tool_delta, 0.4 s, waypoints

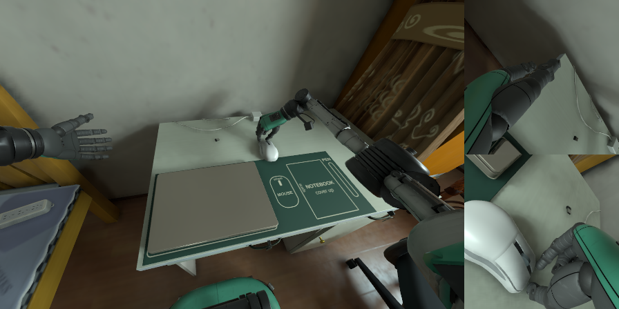R 161 453 520, -8 98 18, -98 -4 -20, 10, tips 15 29 124, 15 64 125, 7 44 74, -10 40 67, -21 39 60. L -317 280 331, 76 25 60, 59 -65 -48, 34, tips 69 -88 87, 32 -133 108, 6 -141 114, -21 -133 109, -46 -112 94. Base. Head -13 36. Camera 1221, 3 73 68, 100 -5 0

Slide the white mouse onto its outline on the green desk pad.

R502500500500500500499t500500500i500501500m500500500l500500500 L500500500t500500500i500499498r500501500l500501500
